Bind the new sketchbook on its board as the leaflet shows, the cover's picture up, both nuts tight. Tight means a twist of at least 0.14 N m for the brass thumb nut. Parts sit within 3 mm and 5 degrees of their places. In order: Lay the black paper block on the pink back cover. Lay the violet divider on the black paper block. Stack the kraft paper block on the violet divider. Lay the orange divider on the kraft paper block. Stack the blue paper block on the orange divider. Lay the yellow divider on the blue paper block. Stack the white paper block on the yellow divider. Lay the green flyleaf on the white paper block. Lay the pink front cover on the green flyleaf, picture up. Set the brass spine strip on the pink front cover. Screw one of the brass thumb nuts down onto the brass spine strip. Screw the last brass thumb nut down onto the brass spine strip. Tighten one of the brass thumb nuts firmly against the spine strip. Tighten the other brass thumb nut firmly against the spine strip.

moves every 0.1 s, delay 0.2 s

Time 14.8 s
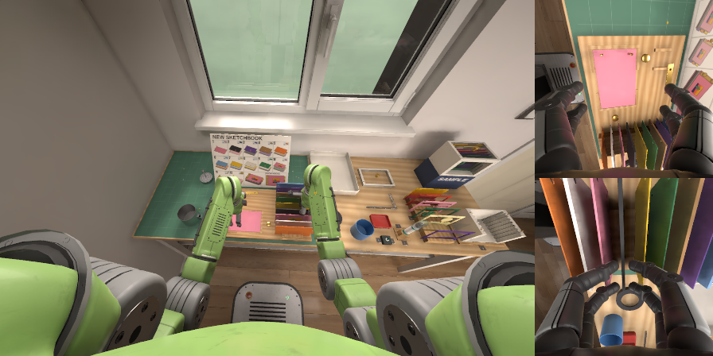C555 R544688339500600500506500600012t518486646i518514646m482514646r482486647e549638263 L468683336498598521511480597114t518565646i518435646m482435646r482565646e452626247 E502555

R500503499t500504500i500495500m500495500r500505500 L509486496520505502500e486507468
Rt500504500i500495500m500495500r500505500e500496499 L509486497520505502500e485513471
Rt500499500i500498500m500499500r500501500 L509487496520505501500e483511473
Rt500510495i500483492m500483492r500516492e500496500 L509485497520505501500e482508476
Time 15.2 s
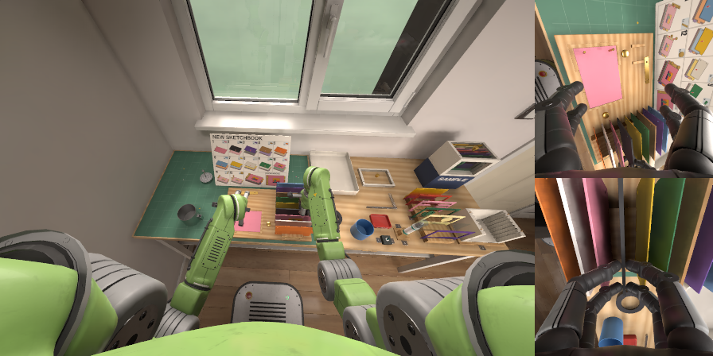C555 R544690339500600500506500600003t518491646i518509647m482510647r482491647e549638263 L473675335497587550520451585114t518565646i518435646m482435646r482565646e445628231 E502555

R500500499t500522487i500468479m500468479r500532479 L509488496519505502500
R500497499t500529481i500460469m500459469r500541468 L509486497520505502500
R500492500m500461470 L509487497520505502500
R500486499r500540470 L509488497520504502500
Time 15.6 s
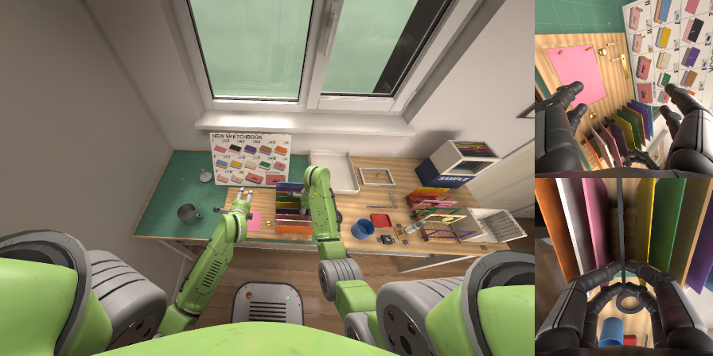C555 R544690339500600500506500600000t518492646i518507646m482507646r482492646e549636263 L476669335500572569525433570114t518565646i518435646m482435646r482565646e440630224 E502555

R498475499r500539471 L508489497518504502500
R496464499t500527483 L507490497515504502500
R492454500 L505494498510503501500
R488450501 L503497498506501500500
